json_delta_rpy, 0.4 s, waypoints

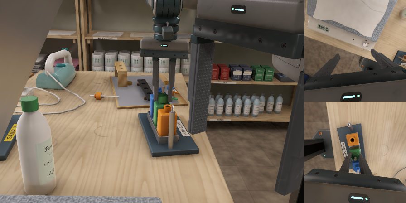R 503 89 983, 0 0 -100, 99 -14 0, 29. L 443 599 1110, 0 0 -100, 50 -86 0, 128. Base. Camera 545 895 1278, -1 -93 -36, -100 0 3

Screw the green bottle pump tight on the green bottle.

{"right": {"position": {"x": -0.2, "y": 0.9, "z": -1.1}, "rotation": {"roll": 0.0, "pitch": -0.1, "yaw": -59.3}, "grip": 0.15}, "left": {"position": {"x": 0.1, "y": 0.0, "z": 0.1}}}
